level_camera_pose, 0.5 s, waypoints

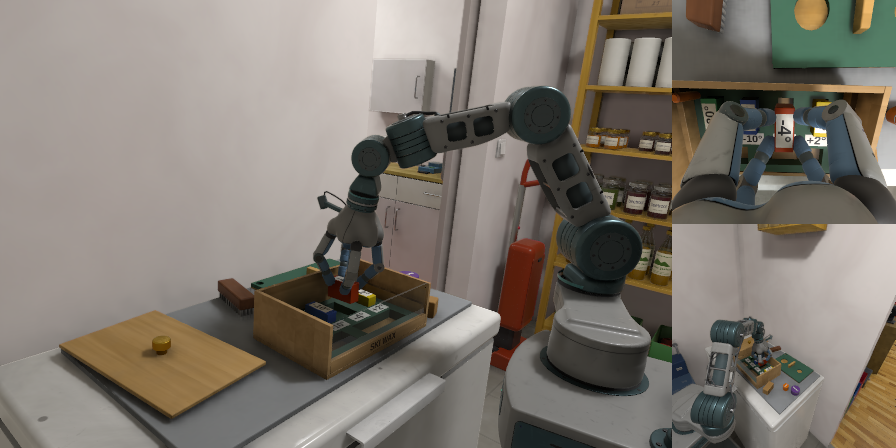R 40 360 945, -13 98 11, 99 13 8, 36, tips 0 -27 157, 30 0 157, 0 28 157, -28 0 157. Base. Camera 465, 2 25 97, 100 -6 0
R510590486487598511599513508036t500500500i500500500m500500500r500500500 B500500500

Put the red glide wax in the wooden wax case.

R510592486487598511599513508022t500511496i484500493m500482492r518500493
